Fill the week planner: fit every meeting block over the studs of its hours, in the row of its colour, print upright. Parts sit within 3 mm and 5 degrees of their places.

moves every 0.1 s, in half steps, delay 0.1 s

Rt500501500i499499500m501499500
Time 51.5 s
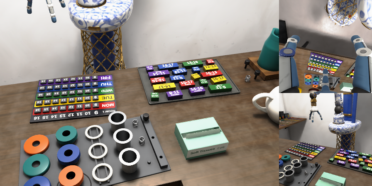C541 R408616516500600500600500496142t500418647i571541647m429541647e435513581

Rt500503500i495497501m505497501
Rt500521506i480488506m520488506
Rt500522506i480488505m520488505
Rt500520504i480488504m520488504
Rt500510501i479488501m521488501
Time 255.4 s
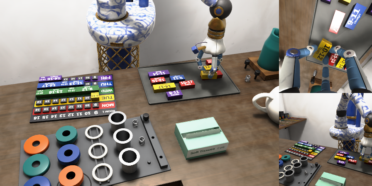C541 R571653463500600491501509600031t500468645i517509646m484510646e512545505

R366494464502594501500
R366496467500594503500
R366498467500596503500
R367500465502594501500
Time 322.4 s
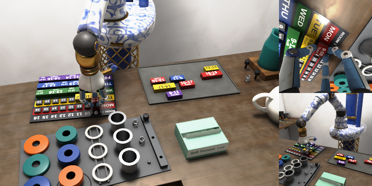C541 R462662426500600505512505401025t500465646i512507647m489507647e479551486

R500504500
R500504500
hold
hold
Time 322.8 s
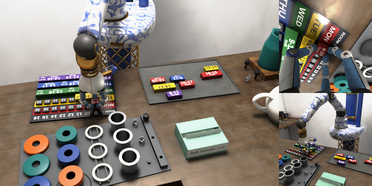C541 R462664426500600505513505401025t500465646i512507647m489507647e479552485

hold
Rt500498501i506503499m494503499
Rt500497501
Rt500497501i506503499m494503499
Rt500497501i507504500m494503499
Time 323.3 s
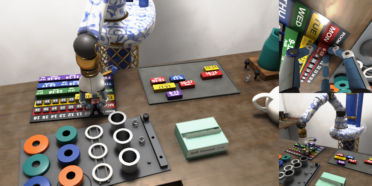C541 R462664426500600505513505401030t500464647i515508646m486509646e479552485

Ri503502501m495503501
Rt500498500i501500501m498502501
Ri499499501
Rm501500501
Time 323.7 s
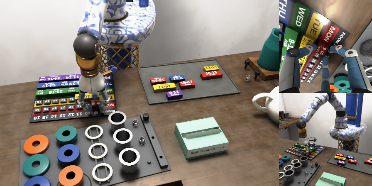C541 R462664426500600505513505401038t500464647i520511647m480512646e479552485

Rt500498499i499500500
Ri499500500
Rt500498500
Rt500499501
R500498500t500500502
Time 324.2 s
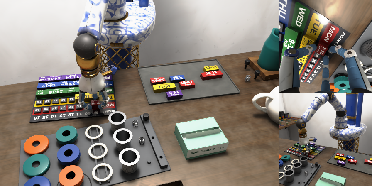C541 R462664426500600505513505401037t500464646i519510647m481512647e479552485

R500486500t500500502
R500472500t500500502e505486509
R505462504500496500500t500500501e509480515
R515460509500488500500t500500499i501501500e508474519
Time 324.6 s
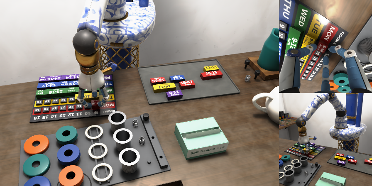C541 R462659426500600505513505401037t500464648i519510647m481512647e480551486

R544468524500466500500m500499500e516466528
R574482542500442500500e526462535
R597492555500424500500e534462541
R609498562503414500500
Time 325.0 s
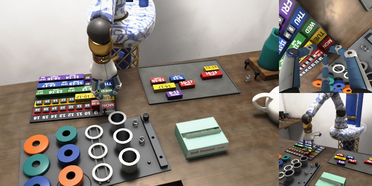C541 R474654433499600504545505411038t500464647i519511647m481511647e484543493

R612498564502412501500
R614498566500410500500
R614500566501410498500
R614500566501410498500m499500500
